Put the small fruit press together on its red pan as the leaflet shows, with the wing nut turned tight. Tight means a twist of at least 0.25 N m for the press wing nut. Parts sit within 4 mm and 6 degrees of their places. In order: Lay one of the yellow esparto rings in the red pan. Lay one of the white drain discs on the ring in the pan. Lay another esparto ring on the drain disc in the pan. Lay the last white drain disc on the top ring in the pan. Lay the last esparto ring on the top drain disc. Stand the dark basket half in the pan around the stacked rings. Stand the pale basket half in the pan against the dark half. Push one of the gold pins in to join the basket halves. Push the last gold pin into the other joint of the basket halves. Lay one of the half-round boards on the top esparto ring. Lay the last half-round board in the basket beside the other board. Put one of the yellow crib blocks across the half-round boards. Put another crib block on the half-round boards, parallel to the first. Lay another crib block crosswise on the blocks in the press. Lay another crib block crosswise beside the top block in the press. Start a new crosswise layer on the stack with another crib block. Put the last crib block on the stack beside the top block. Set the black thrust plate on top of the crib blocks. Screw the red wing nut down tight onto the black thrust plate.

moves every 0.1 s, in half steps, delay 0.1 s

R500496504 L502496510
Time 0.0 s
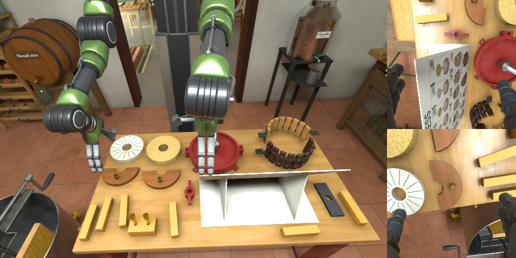C543 R413633367500600500495500400126t500425646i512574647m488574647e417547431 L506602342500600501505499600126t500575645i512426647m488426647e517515405

R499496497496498500500 L499496502496500500500e500510504
R494494484487496499500 L496496489488502501500e500526511
R484492467474488499500 L484500471474506504500
R469486451461478498500 L473500453457510507500
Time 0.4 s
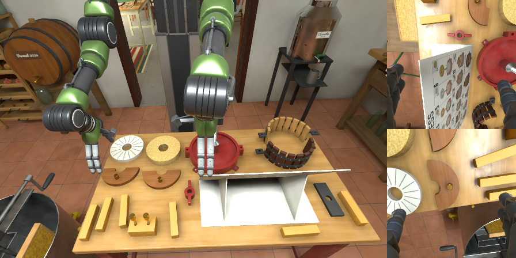C543 R412632363501600493498493400126t500425646i512574647m488574647e416548432 L505602339499600494506506600126t500575645i512426647m488426647e517520407

R450480454453464501500 L456504446445520511500
R433470468455450504500 L441508445439530510500
R422464503464440508500 L425514471440544506500
R413460538475434513500 L415520508447556501500
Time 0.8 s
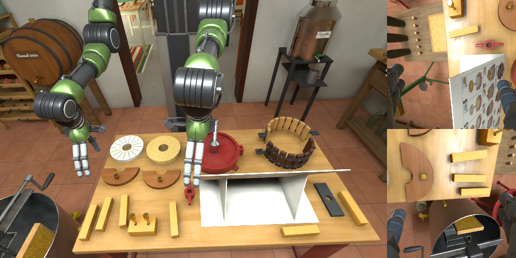C543 R402628356505595468525468409126t500425646i512574647m488574647e414557444 L495604329490592462521539590126t500575645i512426647m488426647e515538419

R415460574488434517500 L417524553460564497500
R419462600498438519500 L425524589470566493500
R427464614509444519500 L442522616481564489500
R436466625513452519500 L457522632489560486500
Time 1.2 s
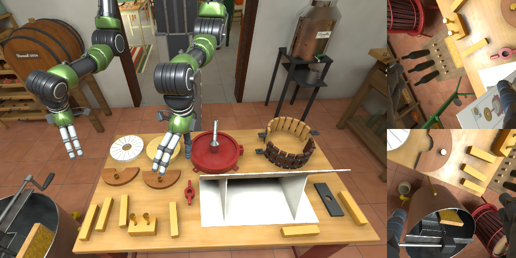C543 R387621371509594467561469427126t500425646i512574647m488574647e412566461 L481609341475584451554554565126t500575645i512426647m488426647e513556440

R445468629519458517500 L474522637494554484500
R452470632521462516500 L488522641498550484500
R458470634524466515500 L499520644501548483500
R463472637527470514500 L508518644504546482500
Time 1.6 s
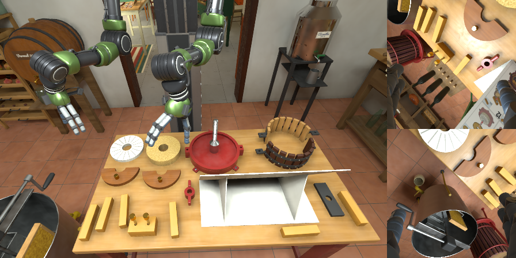C543 R377615395506598480580483442126t500425646i512574647m488574647e414571477 L477612366468585459577549542126t500575645i512426647m488426647e517567461

R469474633527476512500 L517518643504544482500
R477476626526480511500 L526518643506540481500
R483482602520484509500 L536518641506538481500
R491488575515488505500 L541518639508538482500
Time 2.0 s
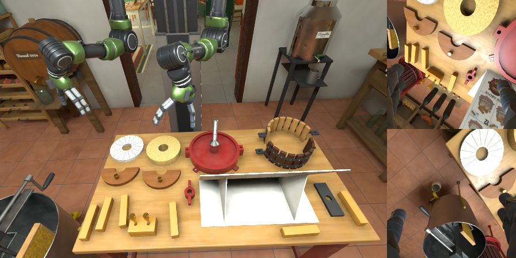C543 R372611417501600495588497452126t500425646i512574647m488574647e417573490 L481616392469590469590538521126t500575645i512426647m488426647e524573480

R496492544510494502500 L549518636508538482500
L554518634509536480500
L560516632509534480500
L565516630510534478500
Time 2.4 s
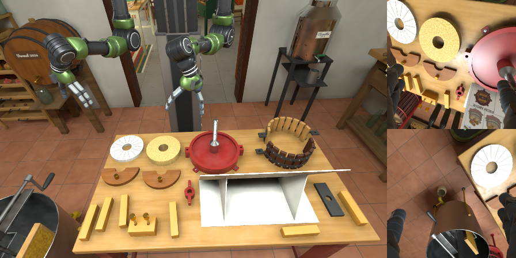C543 R371610423500600500589500455126t500425646i512574647m488574647e418573493 L491619417475595480597526501126t500575645i512426647m488426647e535573499

L571518626510534478500
L576518624510532478500
L582518620512532479500
L587518615512532479500
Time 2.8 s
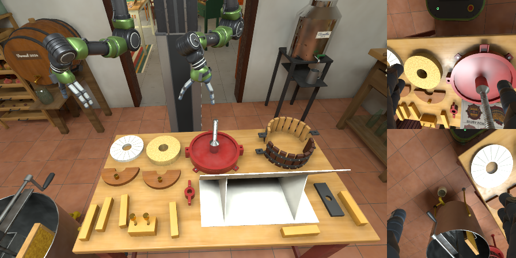C543 R371610423500600500589500455126t500425646i512574647m488574647e418573493 L504622439485598490598513482126t500575645i512426647m488426647e549568515

L588518607512532479500
L583516598510528478500
L570514579508524482500
L552510556506516487500
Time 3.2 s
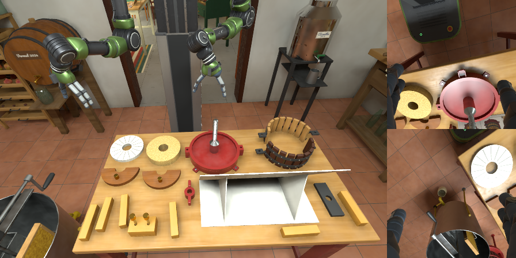C543 R371610423500600500589500455126t500425646i512574647m488574647e418573493 L519625457497600498594503465126t500575645i512426647m488426647e563560526

L532506532503510493500
L515502515
hold
hold
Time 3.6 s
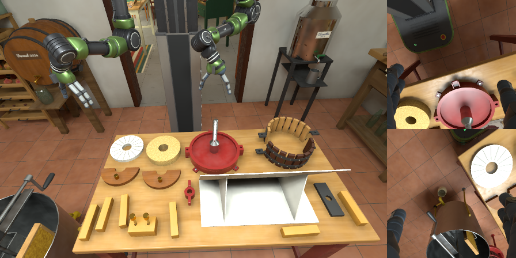C543 R371610423500600500589500455126t500425646i512574647m488574647e418573493 L524626461500600500592500461126t500575645i512426647m488426647e567557529

hold
hold
hold
R500498504
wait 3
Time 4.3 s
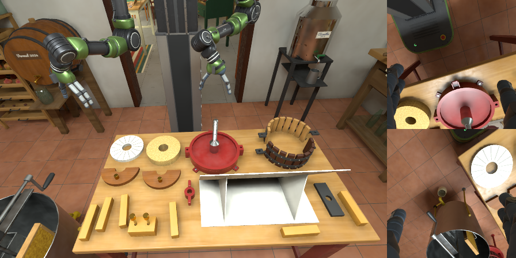C543 R371610423500600500589500455126t500425646i512574647m488574647e419573493 L524626461500600500592500461126t500575645i512426647m488426647e567557528

B500499500
B502491503
B504477508
B507463513
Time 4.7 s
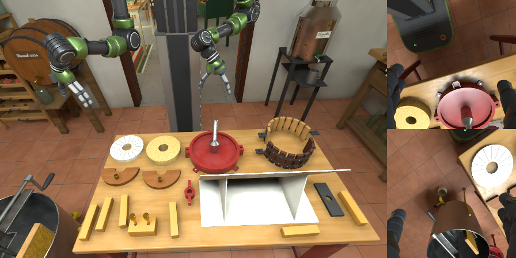C543 R370609421499600500590500456126t500425646i512574647m488574647e414573492 L522626461499600500593501462126t500575645i512426647m488426647e563557529

B509452516
B510447518
B509447518
B508453516
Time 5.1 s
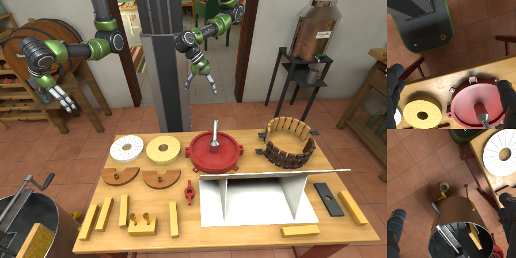C543 R350611413501600500592499460126t500425646i512574647m488574647e394573486 L500626460500600500594500467126t500575645i512426647m488426647e541558530

B507463513
B505477508
hold
hold
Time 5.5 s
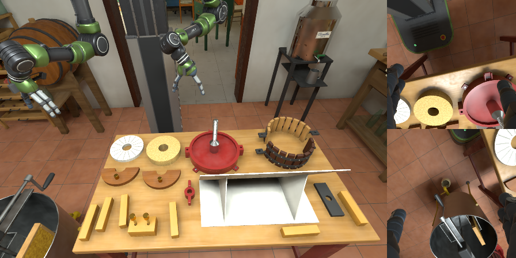C543 R342611408501600500593499463126t500425646i512574647m488574647e384573482 L490626459500600500595500470126t500575645i512426647m488426647e528557531

hold
hold
R493502501500500500500
hold
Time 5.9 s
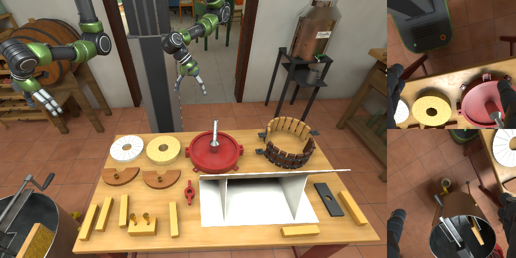C543 R344610408500600500593500463126t500425646i512574647m488574647e384573482 L492626459499600500595500469126t500575645i512426647m488426647e529557530

hold
hold
hold
hold
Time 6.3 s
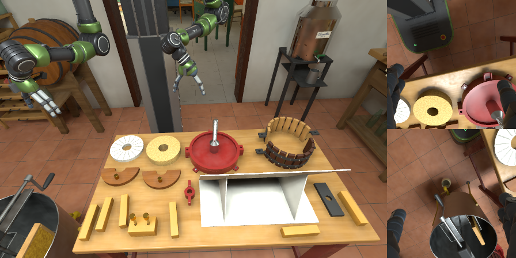C543 R343610408500600500593500463126t500425646i512574647m488574647e384573482 L491626459500600500595500469126t500575645i512426647m488426647e529557530

hold
hold
R499502502 L499502502
R499510502e500510500 L499510502e500512500
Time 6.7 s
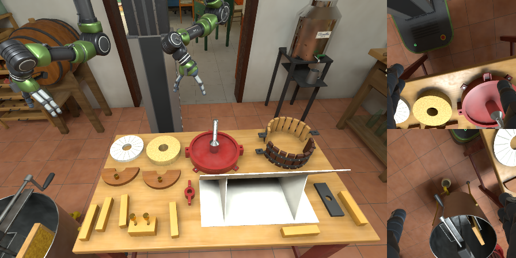C543 R343610408500600500593500463126t500425646i512574647m488574647e384573482 L492626459500600500595500469126t500575645i512426647m488426647e529557530

R499526502e500526500 L499526502e500528500
R499544502e500542500 L500544500e500542500
R500558500e501548503 L500558500e498550499
R502558501e501550503 L500558500e498550499
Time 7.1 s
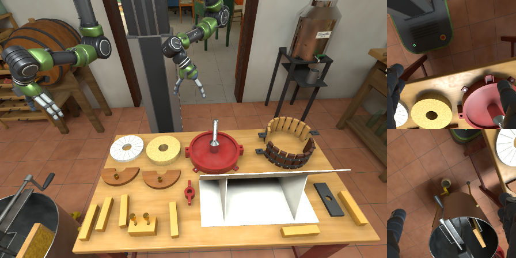C543 R343617408500600500593500463126t500425646i512574647m488574647e384579482 L492633459500600500595500469126t500575645i512426647m488426647e529564530

R502552501e500550500 L499552502e500550500
R499548502e500550500 L499548502e500550500
R499548502e500550500 L499548502e502550501
R499550502e500550500 L501550503e500550500
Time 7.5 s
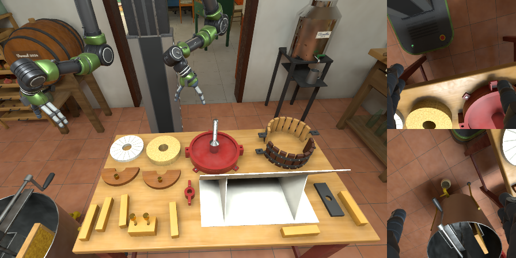C543 R343627408500600500593500463126t500425646i512574647m488574647e384588482 L491643459500600500595500469126t500575645i512426647m488426647e529573530

R499550502e500550500 L502550501e500550500
R499544502e500550500 L502544501e500550500
R499528502e499544497 L500530500e502542501
R500512500
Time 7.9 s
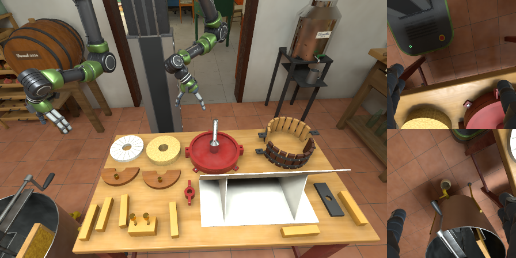C543 R343635408500600500593500463126t500425646i512574647m488574647e384597482 L492651459500600500595500469126t500575645i512426647m488426647e529581530

L499502502
hold
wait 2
R508502502500496500500t500503500i500497500m500497500 L499500497500492500500t500497500i500503500m500503500
R514502503500492500500t500510500i500495500m500495500 L498496492497480501500t500495500i500505500m500505500
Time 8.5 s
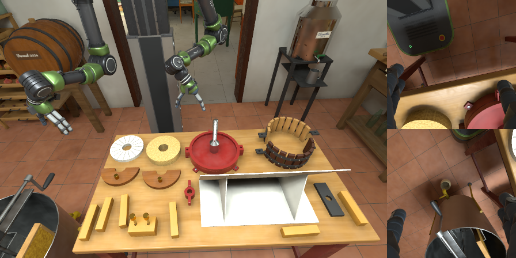C543 R343635408500600500593500463126t500425646i512574647m488574647e384598482 L491651459500600500595500470126t500575645i512426647m488426647e529583530

R530504503500486500500t500505500 L496492482493460505500t500495500i500505500m500505500
R542508503500480500500t500504500i500496500m500496500 L494488474488444509500t500495500i500504500m500504500
R554510502500474500500t500503500i500496500m500496500 L494486469482432515500t500495500i500504500m500504500
R558510502500472500500t500501500i500498500m500498500 L492486468476426519500t500498501i500502501m500502501
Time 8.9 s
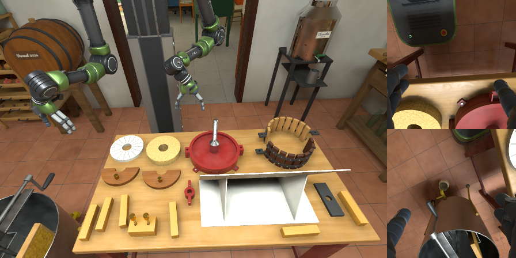C543 R349636408500600500596500472118t500433646i512567647m488567647e385598486 L491649455497600494600503495118t500568646i512433647m488433647e522585530

R560510503500470500500t500507501i500496501m500496501 L493486467471424523500t500488503i500510502m500510502
R560510503500470500500t500501500i500498500m500498500 L493484467468424528500t500497500i500502500m500502500
R560510503500470500500t500505501i500496501m500496501 L495484468469426531500t500489501i500508501m500508501
R563510503500470500500t500498499i500500499m500500499 L493484467471426532500t500505498i500497499m500497499
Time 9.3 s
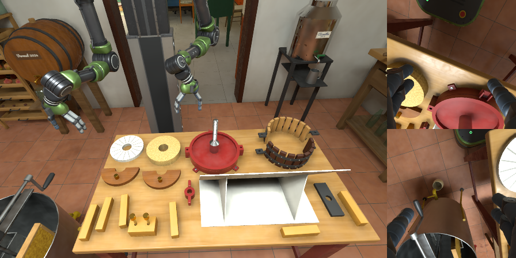C543 R360638409499600501599501490109t500437646i512563647m488563647e386598491 L489647449489596474590521539105t500561647i512439648m488439648e516584535

R563510503500470500500t500504500i500498500m500498500 L492486466474426534500i500497499m500497499
R561510502499470497500t500497499i500501499m500501499 L490486465478424536500
R560510503499470497500 L491486463482424536500i500498499m500498499
R560512503501470498500 L492486461489424537500
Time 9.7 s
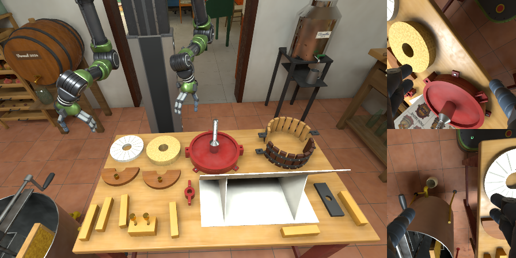C543 R371640409499600500600501508108t500437646i512563647m488563647e385598496 L488644442487587453557545569111t500565646i512437647m488437647e510584538

R561510502500470500500i500501500m500501500 L490490460493424537500
R561510502500470500500 L489494457499424538500
R561510502501470498500 L489500457507426538500
R563512503501472498500 L490504456513426539500
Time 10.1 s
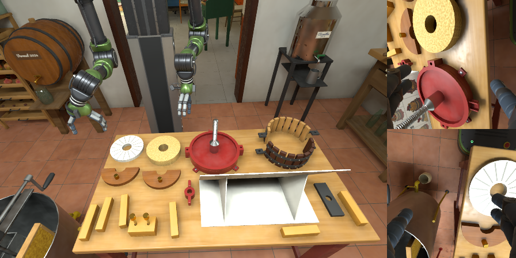C543 R382642409498600500596502527112t500435646i512564647m488564647e383598497 L486643434492583445508555583112t500565646i512436647m488436647e502587534

R561512502501472498500 L489506457519426536500
R561510502500470500500 L490508456523426533500
R560510503500470500500 L491508458528426532500
R562510504501470498500 L491508458529426530500
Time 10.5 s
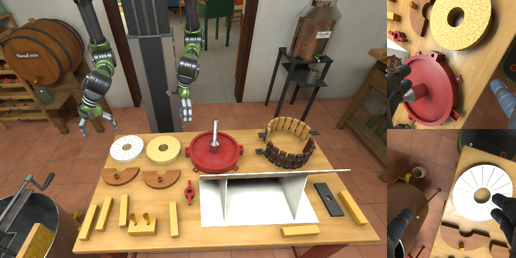C543 R393644409498600501590501544112t500435646i512564647m488564647e381598497 L484644426498588453458542581112t500565646i512436647m488436647e497593523

R561510502501470498500 L493508459534426526500
R561510502501470498500 L493508459538426523500
R561510502500470500500 L493508459539426520500
R562510504501470498500 L490508460538426514500
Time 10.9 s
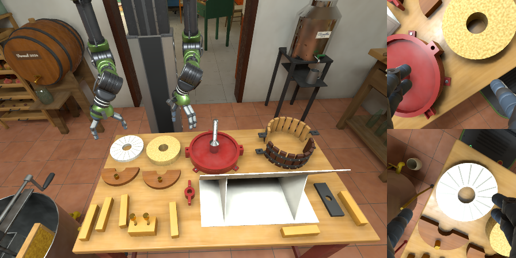C543 R404646409498600501580501560112t500435646i512564647m488564647e380598496 L483646419501596473420517558112t500565646i512436647m488436647e495597508

R562510504501470498500 L490508460534424512500
R560510503501470498500 L490508460529420509500
R560510503501470498500 L492510461519418506500
R562510504501470498500 L492510461512416502500
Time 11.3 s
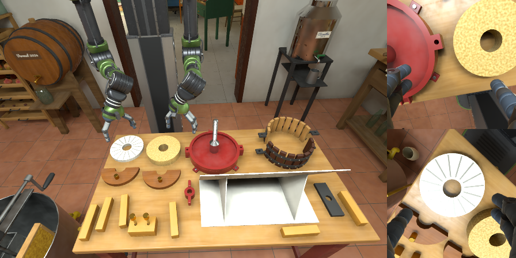C543 R415648410498600502567500574112t500435646i512564647m488564647e380598493 L481648412502600495401503516112t500565646i512436647m488436647e495598498

R562508504501470498500 L490510460505414503500
R560510503500470500500 L490510460501414503500
R561510502500470500500 L490510460497414501500
R561510502501472498500 L490510460496414498500
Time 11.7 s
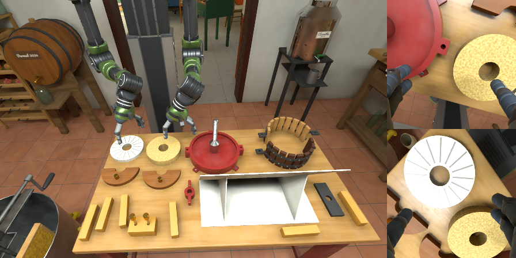C543 R426650410497600501552500585112t500435646i512564647m488564647e381598490 L480650405502600500407502464112t500565646i512436647m488436647e496598497

R560510503501472498500 L490510460496416500500
R557512504501472498500 L490512465496420500500
R551516503500476500500 L489516471496434500500
R541522500501482498500 L488520480496448500500
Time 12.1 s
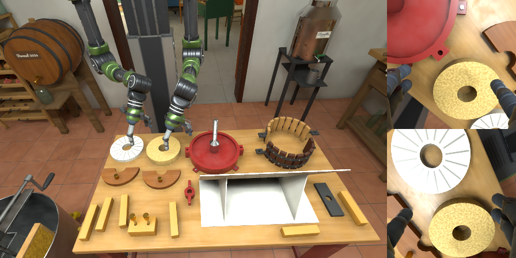C543 R436652410497600502536499593112t500435646i512564647m488564647e384598487 L478652398502600500437501422112t500565646i512436647m488436647e496598497

R528522499 L491520488497468501500
R514518499499494497500 L493518496498484499500
R506510501498498499500
hold
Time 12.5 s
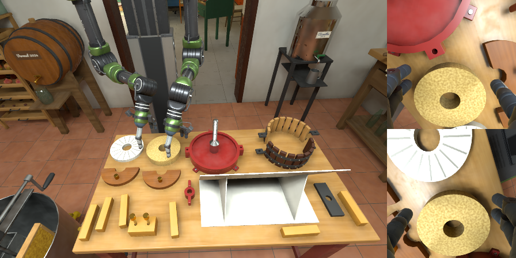C543 R441656410498600502530499595112t500435646i512564647m488564647e385598485 L476656395502600500453501412112t500565646i512436647m488436647e497598496

R499500502 L498500504
hold
hold
hold
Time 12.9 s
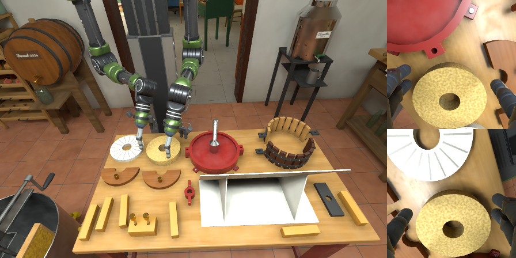C543 R441656410498600501530499595112t500435646i512564647m488564647e385598485 L476656395502600499453501412112t500565646i512436647m488436647e497598496

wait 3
L499498502
hold
hold
R500506504 L500504504
R498514508 L499514506
R497532510 L500532509
R496546507 L498546508
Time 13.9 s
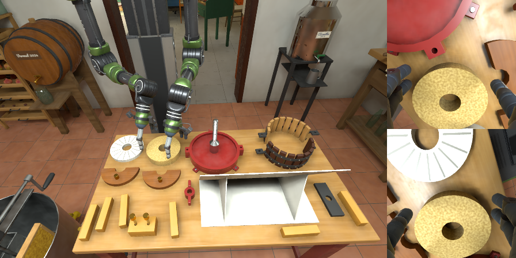C543 R441659411498600501530499595112t500435646i512564647m488564647e385598486 L476658396503600499453501412112t500565646i512436647m488436647e497598497

R498554504 L499554506
R499552502 L498552504
R501540503 L499542502
R502528501 L498528504
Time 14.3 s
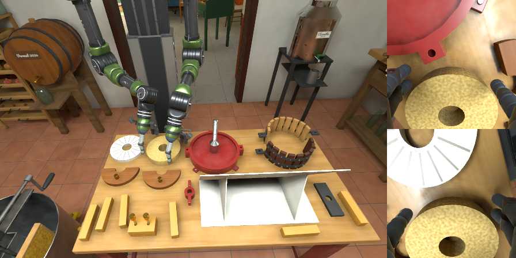C543 R441668411498600501530499595112t500435646i512564647m488564647e385598485 L476668397503600500453501412112t500565646i512436647m488436647e497598496

R504514500 L494512503
R510504499 L490504506
R514500496 L484500507
R516498495 L484500509
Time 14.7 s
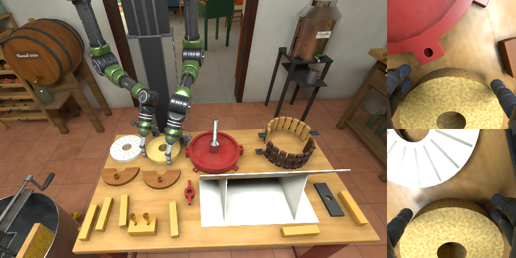C543 R442670411498600501530500595112t500435646i512564647m488564647e387598484 L474670397503600499453501412112t500565646i512436647m488436647e497598497

R515498494 L486498508
R511494497 L490494506
R505486498 L493486505t500499500
R505474498 L495476504m500503501
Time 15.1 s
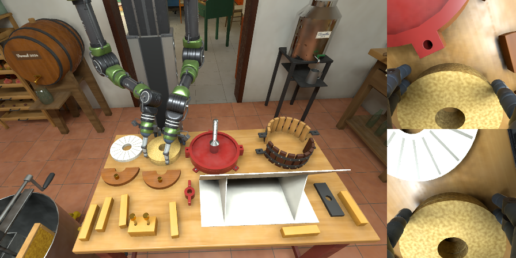C543 R444669410497600502530499595115t500434645i512564647m488567646e388598483 L473669398503600499453500412115t500567645i512436647m488433646e497598497

R507456499m500496501 L500460504m500505501
R515440497500498500500m500495501 L509442505500498500500t500497500
R528424495500492500500t500502501 L525426505502494501500m500506502
R544414490501488498500m500494501 L542416507502488501500t500497501m500507502
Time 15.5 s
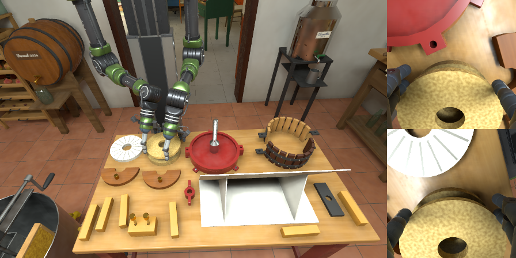C543 R446660410497600502529499596115t500434645i512564647m488567646e388598483 L475660398503600499454500411115t500567645i512436647m488433646e497598499

R558408486499486497500t500503501 L556410506502486501500t500496501
R567404487500484500500t500503500m500493501 L565408506500484500500m500508502
R570404486500484500500t500503501i500498501m500495502 L569406508500484500500
R571404487500482500500t500507502i500495501m500493502 L569406508500482500500t500496502m500509502
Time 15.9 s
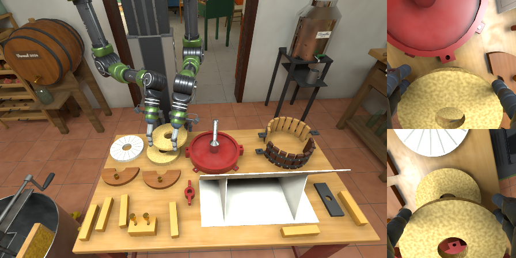C543 R456644407497600501520500598114t500434645i512564647m488567646e395598478 L486644398502600499463500407115t500566645i512436647m488433646e496598501

R571404487501482498500 L569406508500482500500t500495502
R571402487501482498500m500491502 L569406508500482500500m500510502
R571402487501482498500i500498500 L569406508500482500500
R574406486501482498500m500492502 L569410508500482500500t500495501m500511502
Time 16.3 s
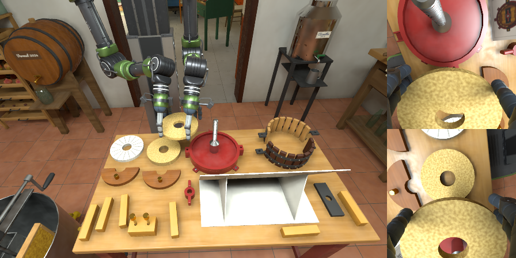C543 R468628405497600501509499600111t500435646i512559648m488567646e405595471 L499628399502600499473500404114t500566646i512436647m488433646e495598499

R578420486501482498500t500505501 L574422507501482498500
R584436485501480498500t500504501i500501500 L580438508503480499500t500494501m500512502
R595460481499476497500t500503501m500493502 L589462508502478501500
R602480481499474497500i500502500 L596482508500474500500m500512502
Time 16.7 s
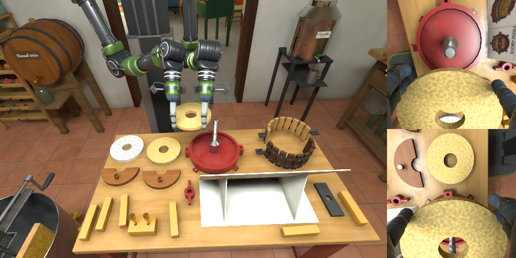C543 R482617401497600501497499600111t500435646i512559648m488568646e416591464 L514616400502600500485500401114t500566645i512436647m488434646e495598492

R606494481498474499500 L598496508500474500500m500513502
R601498483500476500500t500505501i500499500m500491502 L594500508500476500500t500493501
R583500486501480498500t500507501i500497500m500489502 L573500508500480500500
R559498492499486497500t500508501 L551500507501486498500m500514502
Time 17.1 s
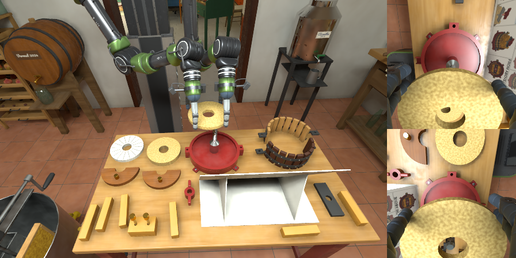C543 R500617398496600501482499598111t500435646i512559648m488567646e428584459 L531616401502600500500500400114t500566645i512436647m488434646e496598488

R533498498499492497500m500490502 L525500505501492498500t500493502
Rt500504501i500501500m500491502
Rt500502501i500503500m500493502 Lt500492502m500515503
Rt500501501 Lt500492502
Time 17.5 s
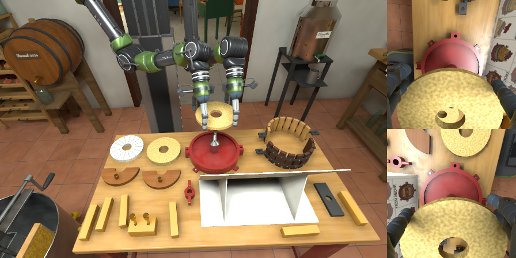C543 R504617397496600500479499598111t500435646i512559648m488568646e430582458 L535616401502600501503501400114t500566645i512436647m488434646e497598487

Rt500501500i500503499m500494501
R504498502t500504501i500501500m500492502 L495500502m500516503
R502512501t500507501i500498500m500490502 L495512502t500491502
R502530501m500492502 L495530502
R501560503t500505501 L493560501m500516503
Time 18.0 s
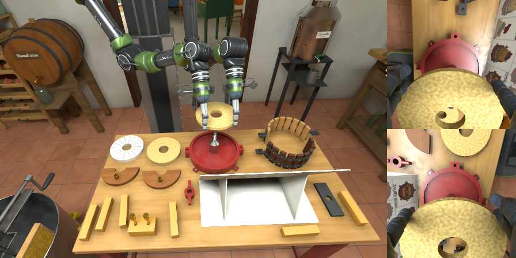C543 R504618397496600500479499598111t500435646i512560647m488567646e430583458 L535618401502600501503501400114t500566645i512436647m488435646e496598488

R502584501t500503501i500501500m500493502 L494586499m500517503
R500604500t500502501i500502500m500494502 L494608499
R500612500t500501500i500503499m500494501 L494614499t500491503
R500612500 L493614501m500518503
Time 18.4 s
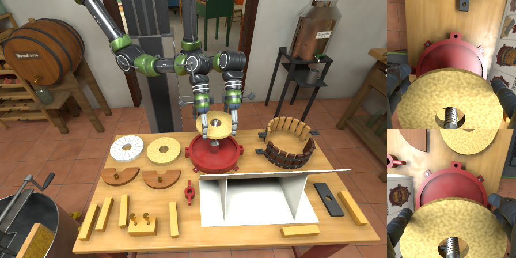C543 R504634397496600500479499598112t500434646i512560647m488567646e428584459 L535633401502600501503501400113t500566645i512436647m488435646e494598493

R502608501t500505501i500499500m500492501 L493608501
R502594501i500499501m500493502 L493596501t500490502
R501580503t500503501i500500501m500495502 L493582501t500494501i500501500m500511502
R501564503t500502501i500501500 L495568502i500503500m500507501
